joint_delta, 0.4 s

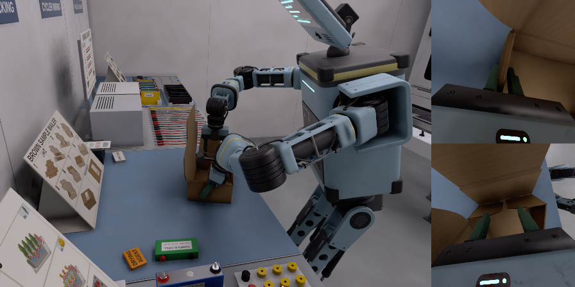R joints 96 32 -100 103 -100 78 -17, 440 -126 89, 1 -1 -100, -100 1 -1, 60. L joints 85 30 -101 108 41 -74 89, 464 104 33, 43 -1 -90, -1 -100 0, 19. Torso joints 490. Base. Camera 414 1043 647, 2 -92 -40, -100 -4 5

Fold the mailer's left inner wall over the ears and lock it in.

R493499496493497494495501 L493489497484493501499495 B500500500
